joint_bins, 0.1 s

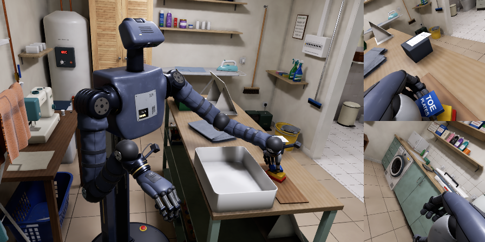R joints 7 9 10 139 14 -90 0, 481 -270 204, 34 0 -94, 94 0 34, 40, tips 15 19 124, 21 74 125, 4 74 125, -12 75 122, -27 77 109. L joints 44 33 -36 67 6 -110 131, 585 466 63, 21 19 -96, 51 -86 -5, 40, tips 16 -15 124, 21 -71 125, 4 -70 125, -13 -69 122, -28 -67 109. Torso joints 785. Base. Camera 860 -758 769, -54 74 -40, 79 61 7

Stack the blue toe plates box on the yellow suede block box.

128 128 128 128 128 128 128 107 128 128 128 128 128 128 128 128 128 128 128 128 128 128 128 123 134 126 140 130 136 117 67 128 128 128 128 128 128 128 128 128 128 128 128 128 128 128 128 128 128 128
